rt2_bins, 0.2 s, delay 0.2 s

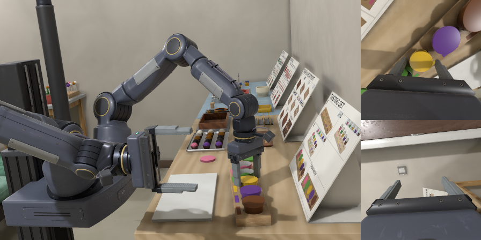R 459 -391 260, 100 -7 0, 0 0 -100, 110. L 547 14 57, 0 0 -100, -64 -77 0, 76. Base. Camera 626 -1135 520, -22 95 -22, 97 21 -9

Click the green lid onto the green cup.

0 128 128 128 128 128 128 1 128 151 138 129 128 128 78 128 128 128
